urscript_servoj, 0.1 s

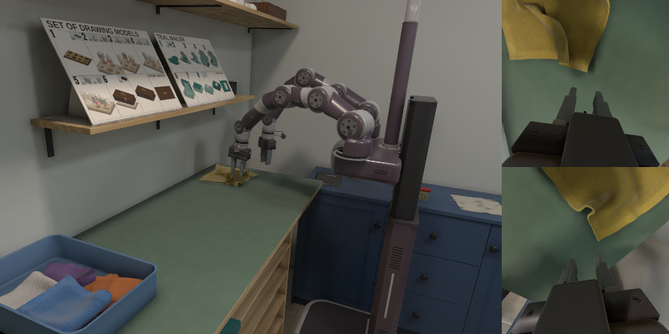R joints 2 62 -7 92 -2 30 -54, 534 -206 952, 3 -2 -100, 81 -58 4, 34. L joints -18 61 19 52 -1 42 -69, 589 23 945, 11 -3 -99, -99 -5 -11, 34. Torso joints 830. Base. Camera -80 1469 1463, 37 -88 -29, -92 -40 5
servoj([0.0274, 1.0880, -0.1147, 1.6106, -0.0320, 0.5230, -0.9474]) # right
rq_move(162) # right
servoj([-0.3072, 1.0689, 0.3267, 0.9055, -0.0097, 0.7260, -1.2113]) # left
rq_move(164) # left
set_torso([0.830])
set_base([0.000, 0.000, 0.0000])

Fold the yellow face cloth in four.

servoj([0.0305, 1.1753, -0.1284, 1.4937, -0.0287, 0.5539, -1.0936]) # right
servoj([-0.3354, 1.1879, 0.2643, 0.7952, 0.0020, 0.7827, -1.1818]) # left
